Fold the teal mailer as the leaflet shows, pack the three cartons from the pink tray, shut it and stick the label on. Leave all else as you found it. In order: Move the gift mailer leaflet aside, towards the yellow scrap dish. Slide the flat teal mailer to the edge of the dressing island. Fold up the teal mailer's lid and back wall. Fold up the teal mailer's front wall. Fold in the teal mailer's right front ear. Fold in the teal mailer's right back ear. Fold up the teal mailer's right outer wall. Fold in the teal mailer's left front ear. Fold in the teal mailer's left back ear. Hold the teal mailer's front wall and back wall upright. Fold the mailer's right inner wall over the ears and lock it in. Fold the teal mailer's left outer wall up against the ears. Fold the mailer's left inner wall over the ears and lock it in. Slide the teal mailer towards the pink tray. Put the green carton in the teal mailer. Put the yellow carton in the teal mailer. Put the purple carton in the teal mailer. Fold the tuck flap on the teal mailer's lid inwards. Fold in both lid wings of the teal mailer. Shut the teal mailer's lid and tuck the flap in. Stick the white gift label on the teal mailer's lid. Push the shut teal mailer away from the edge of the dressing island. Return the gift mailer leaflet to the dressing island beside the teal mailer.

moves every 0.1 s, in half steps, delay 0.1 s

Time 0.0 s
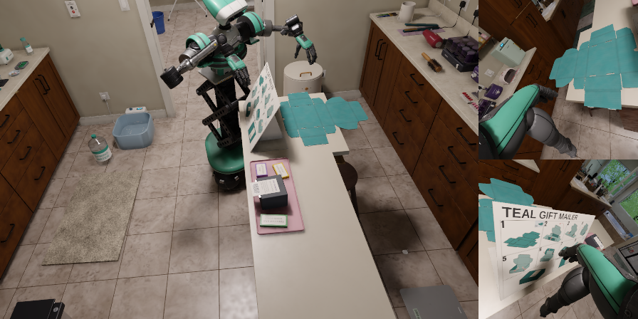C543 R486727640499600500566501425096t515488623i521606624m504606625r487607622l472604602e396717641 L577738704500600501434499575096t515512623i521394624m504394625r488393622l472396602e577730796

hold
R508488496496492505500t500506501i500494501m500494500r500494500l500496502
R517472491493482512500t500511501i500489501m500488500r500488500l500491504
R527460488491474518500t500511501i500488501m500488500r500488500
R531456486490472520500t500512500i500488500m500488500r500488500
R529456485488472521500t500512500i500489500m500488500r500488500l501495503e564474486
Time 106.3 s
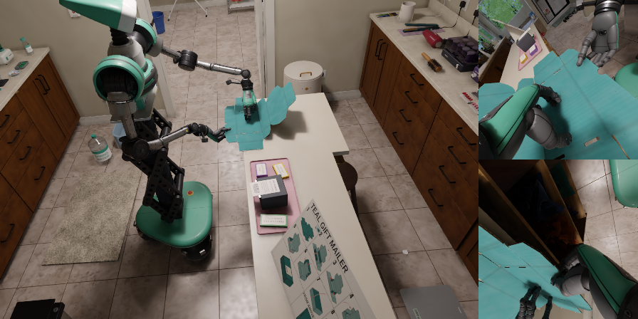C543 R465784604588497547501600504000t515538624i521549625m505551624r488551622l472549609e368735525 L491779632500600500495500600062t515492624i524414625m506415625r490460566l479461560e415710672

L500518500m500499501
L499520502t500499500
hold
L498522503
Lm500498501
Lt500497500
R503500500 Lm500497501
Lt500497501
Li499498500
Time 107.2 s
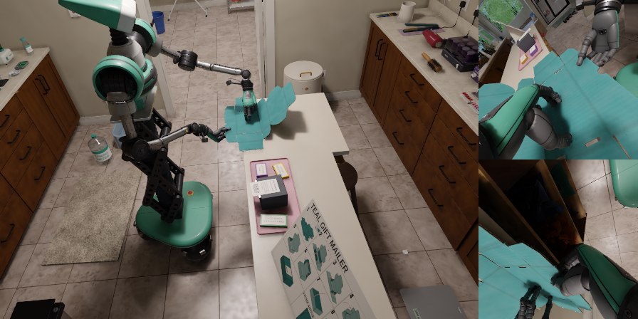C543 R465784604588497547501600504000t515538624i521549625m505551624r488551622l472549609e369735525 L492779631501600499495501600063t515493624i524415625m506416625r490460566l479461560e416710671

Lt500496501
R503502500 Lm500496502
Li499499501
hold
Lt499496500
Rt504534483i498478489 Li499499500m499496501
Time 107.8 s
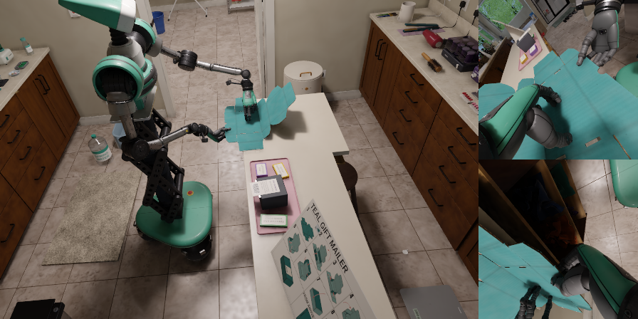C543 R465784604588497547502600504000t515538624i521549625m505551624r488551622l472549609e369735525 L492779632501600500495501600062t515493625i524414626m507415625r490460566l479461560e416710671

Rt502517494i499489496m500498499r500497498 L497524500t500496500i500500499m499500500l500500499
Rt500499500i500501500m500501500r500501500 L497526500t500492500i500503500m500503500r500500498l500500498
Rl500501500 Lt500487499i500505499m500505499r500500497l501500497
Rt500499499i500502500m500502500r500502500l500502500 Lt500488500i500504500m500503500r500500497
Rt500499499i500502500m500502500r500502500l500503500 Lt500490500i500503500m500502500r500500497l501500497
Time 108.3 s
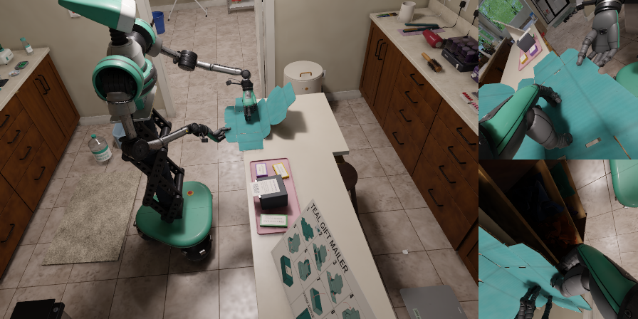C543 R465784604588497547501600505002t515535624i521552626m505553624r487553622l472550609e368735525 L492779631501600500495500600061t515493624i524415625m507418625r490460563l479461557e416710671

Rt500498500i500503500m500504500r500503500l500504500 Lt500492500m500499500r500500497
Rt500492500i500512499m500509500r501508499l500511500 Lt500494500i500502500r500500497l500500498
Rt500488501i500516500m500513501r500514500l499518500 Lt500495500m500498500r500499498l500499499
Rt500484500i500518500m500514500r500517500l500521500 Li500501501r500499500
Rt500483500i500518500m500515500r500518500l500516501 Lt500496500m500497501r500499501l500500501
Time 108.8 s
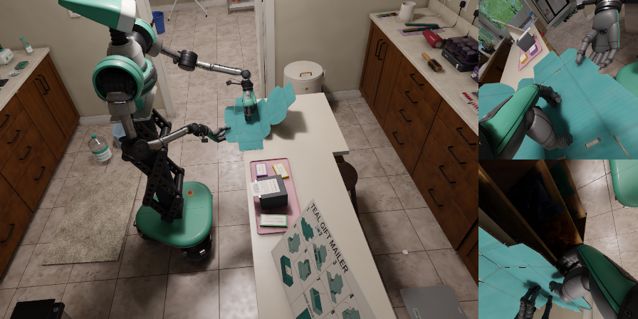C543 R465784604588497547501600505028t515524625i521568625m505566625r488566622l471568609e368735525 L492779631501600500495500600062t516494624i524415625m507418624r490460560l479460555e416710671

Rt500482500i500518500m500516501r500519500l500519500 Lr500500502l500500502
Rt500482500i500518500m500518501r500515501l501516499 Lr500500502
Rt500482500i500518500m500520501r500517500l501516497 Lt499497500r500500502l500500502
Rt500482499i500518500m500521500r500518500l501514495 Lr500500502
Rt500486498m500519499r500516499l500512495
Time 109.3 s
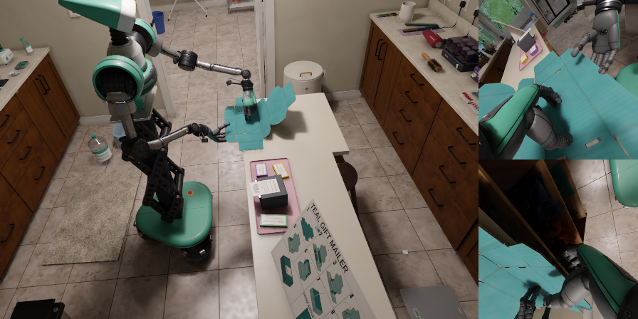C543 R465784604588497547501600505092t515493624i521601626m504598626r488597622l472596606e368735525 L492779631501600499495501600063t516494624i524416626m507417625r490459563l478460557e416710671

Ri500508498l500508496
Ri500504499r500507499l499507496 Li500499500r500500501l501500501
Rr500504500l500504498
hold
hold
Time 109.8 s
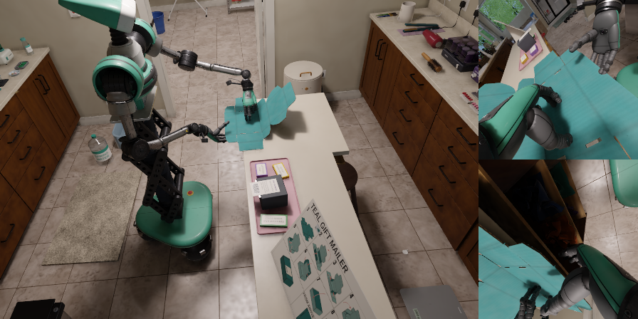C543 R465784604588497547501600505096t515488623i521606624m504606625r487607622l472604602e368735525 L492779631501600499495501600063t516494624i524415625m507417625r490459565l479460558e416710671

hold
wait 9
R495500496
R483500492
R465500483
R448500475
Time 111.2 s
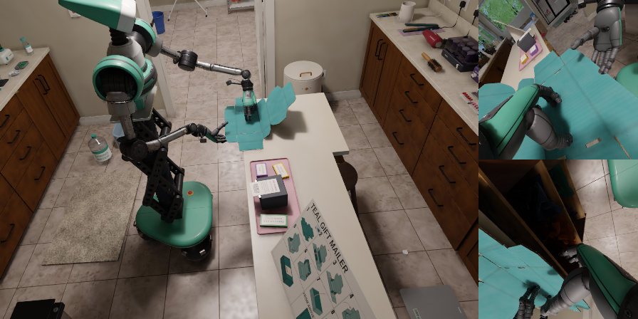C543 R459783602588497547501600505096t515488623i521606624m504606625r487607622l472604602e365735522 L492779631501600499495501600063t516494624i524415625m507417625r490459565l479460558e416710671

R438504462505506506500
R435508450515516514500
R445510447524522518500
R462512455525524520500
R478512463525524520500e457486497
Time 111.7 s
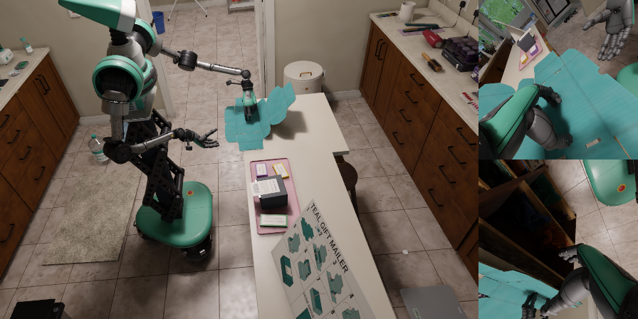C543 R445786590594503533490597521096t515488623i521606624m504606625r487607622l472604602e350730515 L492779631501600499495501600063t515494624i524415625m506417625r490459565l479460558e416710671

R486510469525524520500e466490501
R491508470525524520500e473490499
R492508471525524520500
R492508471525524520500
R492510474525524520500
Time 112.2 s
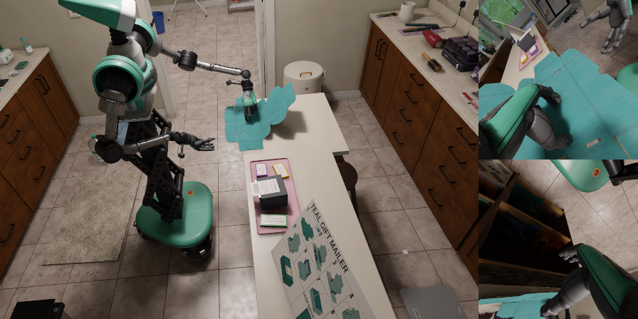C543 R442788582598513516481588543096t515488623i521606624m504606625r487607622l472604602e343727515 L492779631501600499495501600063t515494624i524415625m506416625r490459565l479460558e416710671

R494508475525524520500
R491508475524524521500
R490506477524524521500
R490504477525524520500
R489506479525524520500
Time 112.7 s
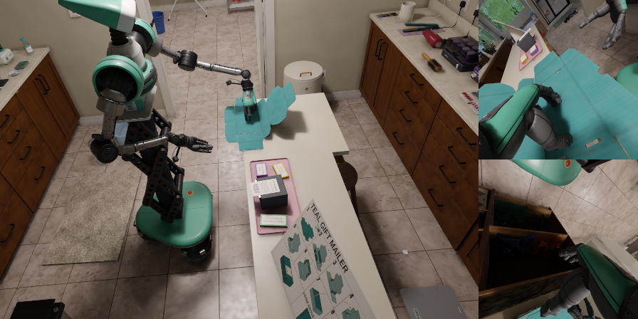C543 R439790575596529500478572566096t515488623i521606624m504606625r487607622l472604602e340725513 L492779631501600499495501600063t515494624i524415625m506416625r490459565l479460558e416710671

R490506480524526521500
R489504481524526521500
R489502481522524520500
R488502483524524518500e480492502
R489502484525526520500e481492505
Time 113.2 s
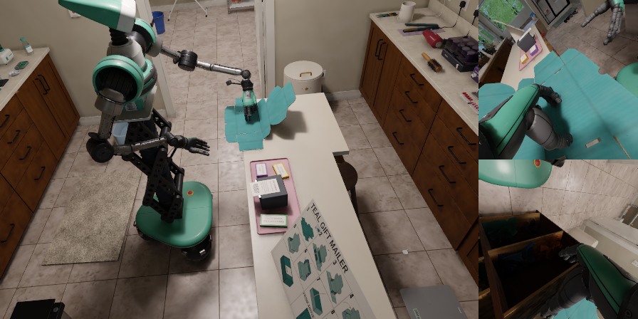C543 R435791569586548487485550585096t515488623i521606624m504606625r487607622l472604602e336723512 L492779631501600499495501600063t515494624i524415625m506417625r490459565l479460558e416710671

R488502486524526521500e483492502
R489498484522524520500e486492502
R488498486522524520500
R487498487524526521500
R487498490524526521500
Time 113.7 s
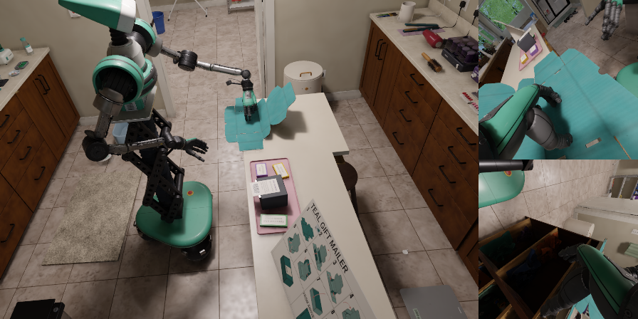C543 R430791565572567481499528596096t515488623i521606624m504606625r487607622l472604602e332721513 L492779631501600499495501600063t515494624i524415625m506417625r490459565l479460558e416710671

R487498490524524521500
R489496491522524520500
R488494493522526520500
R488492496524526521500
R488492496524526521500
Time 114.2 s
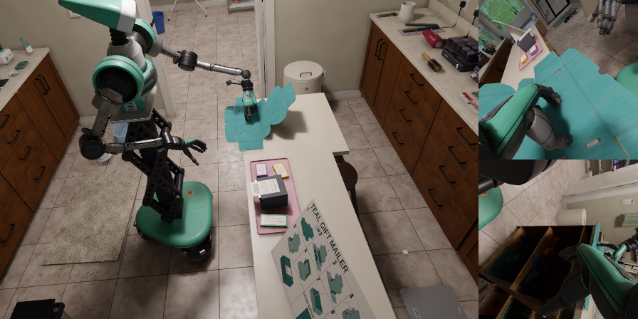C543 R426791564556581482516511598096t515488623i521606624m504606625r487607622l472604602e328719514 L492779631501600499495501600063t515494624i524415625m506416625r490459565l479460558e416710671

R488492496521524522500
R488490496521524522500
R490488497523524523500e484496518
R488488499523526523500
R490488500521524522500
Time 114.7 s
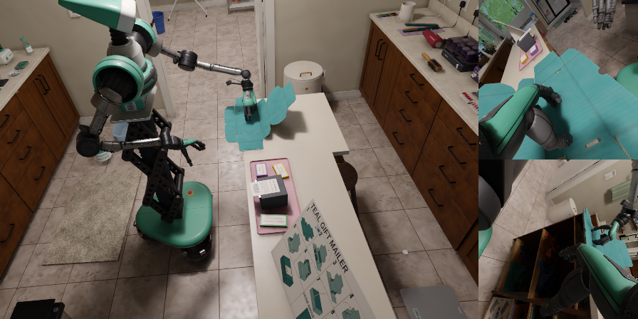C543 R421788563534594491539495592096t515488623i521606624m504606625r487607622l472604602e324717517 L492779631501600499495501600063t515494624i524415625m506417625r490459565l479460558e416710671

R489488501521524522500
R490486503523524523500
R489486501523526523500
R489486501523524523500
R489486501523524523500
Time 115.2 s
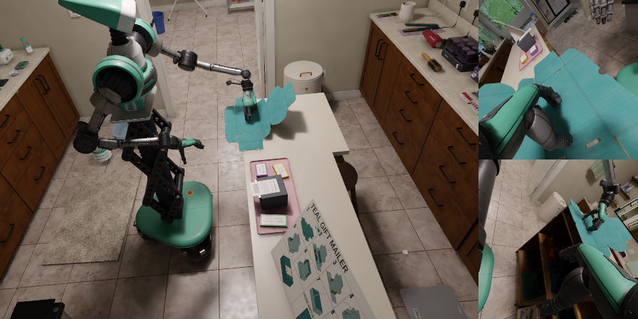C543 R417785564516599504558488581096t515488623i521606624m504606625r487607622l472604602e321716521 L492779631501600499495501600063t515494624i524415625m506416625r490459565l479460558e416710671

R493490502516518518500e493494502
Re498496496
hold
hold
R503500500 L496526505
hold
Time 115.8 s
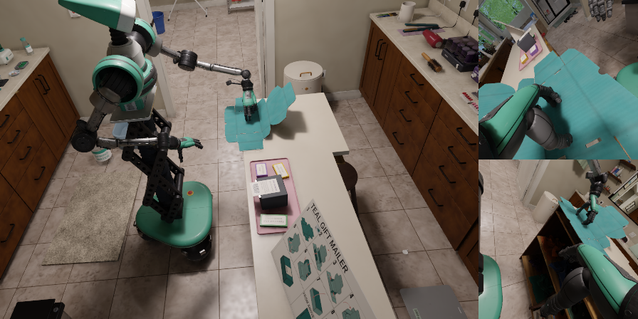C543 R415783564509599510565487575096t515488623i521606624m504606625r487607622l472604602e320715522 L492779631501600499495501600063t515494624i524415625m507416625r490459565l479460558e416710671

R504500501
R507500501
hold
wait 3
Rt509503502i501504499m500501500
Rt539528501i502514493m500509499r500505499l499501500
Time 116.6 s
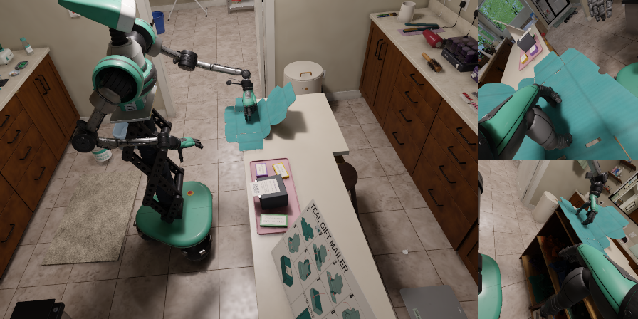C543 R415783564509599510565487575096t516488623i521607624m504606625r487607622l472604602e320715522 L492779631501600499495501600063t515494624i524415625m507416625r490459565l479460558e416710671

Rt558559487i504528483m500525493r498515494l497505497
Rt549584466i505532476m500538484r497524488l493509494
Rt509589453i504523481m500535480r496526484l490515486
Rt483563462i502511489m500517488l491516484
Rm500509491r498510492
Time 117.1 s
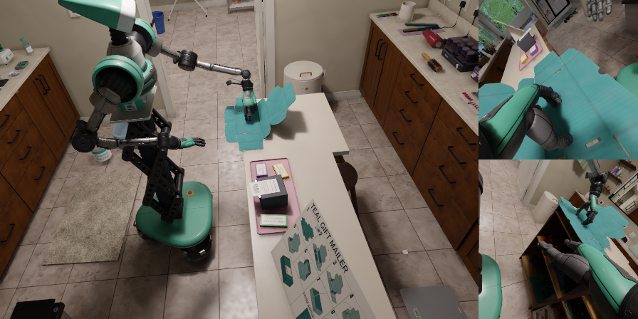C543 R415783564509599510565487575036t570593579i526638604m504649606r484636606l463618592e320715522 L492779631501600499495501600063t515494624i524415625m507416625r490459565l479460558e416710671

Rt491508495i500504495r499508491l498505494
Rt494503499
Rl500499500 L496526502
Ri501504496l499500499 L493526499 B502501500
Rt499501500r500501500l500500499 L490526497 B504503500
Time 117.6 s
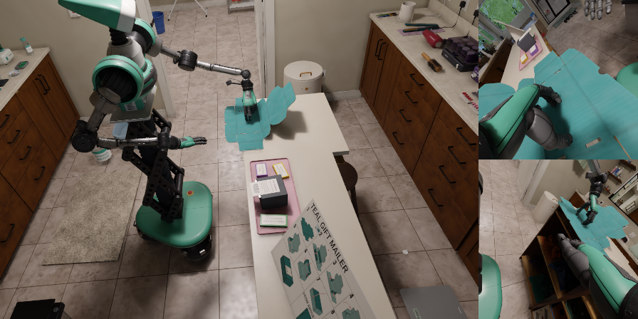C543 R415783564509599510565487575028t555603575i526639602m504653602r483644597l460622585e320715522 L492779631501600499495501600063t515494624i524416625m506417625r490459565l479460558e416710671

Ri500500499 L486526495 B505505500
Ri500501499 L486526492 B506506500
L482526491 B508507500
Rt501500500i500501499 L479526488 B509508499
Ri500501499 L477526484 B510509499
